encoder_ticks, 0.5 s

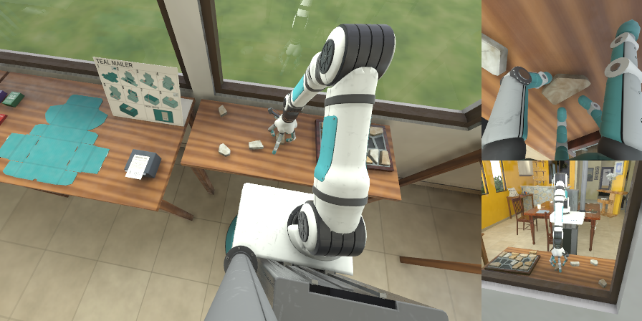R joints -9 48 109 0 23 95, 537 74 39, 0 0 -100, 6 -100 0, 63, tips 0 -39 146, 109 -35 133, 23 32 147, -23 32 147, -113 -37 129. Torso joints 753. Base. Camera 0 198 894, 38 7 -92, 17 -98 0
1949,2591,3291,2050,2310,3128,63,0,-39,146,109,-35,133,23,32,147,-23,32,147,-113,-37,129,753,0,0,2048

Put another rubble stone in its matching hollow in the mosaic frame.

1949,2615,3280,2048,2297,3124,47,0,-31,146,113,-36,129,20,28,146,-17,24,147,-113,-36,128,753,0,0,2048
